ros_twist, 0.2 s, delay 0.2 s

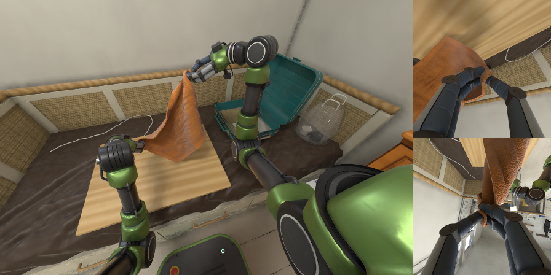R 605 -127 521, 23 85 -47, -96 14 -22, 0, tips 0 -4 144, 12 4 146, -12 7 147. L 588 138 257, 62 -26 -74, 60 76 24, 0, tips 0 8 146, 12 -4 146, -12 -6 148. Base. Head -18 46. Camera 110 -25 722, 66 -21 -72, -31 -95 0

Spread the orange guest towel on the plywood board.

right_twist: {linear: {x: -0.010, y: -0.043, z: -0.085}, angular: {x: -0.18, y: -0.06, z: -0.42}}
right_gripper: {position: 0.000}
right_thumb: {thumb_x: 0.000, thumb_y: 0.000, thumb_z: 0.000}
right_index: {index_x: 0.000, index_y: 0.000, index_z: 0.000}
right_middle: {middle_x: 0.000, middle_y: 0.000, middle_z: 0.000}
left_twist: {linear: {x: 0.003, y: 0.054, z: 0.050}, angular: {x: 0.29, y: 0.04, z: -0.09}}
left_gripper: {position: 0.000}
left_thumb: {thumb_x: 0.000, thumb_y: 0.000, thumb_z: 0.000}
left_index: {index_x: 0.000, index_y: 0.000, index_z: 0.000}
left_middle: {middle_x: 0.000, middle_y: 0.000, middle_z: 0.000}
cmd_vel: {linear: {x: 0.000, y: 0.000}, angular: {z: 0.00}}
head: {pan: 0.00, tilt: 0.00}
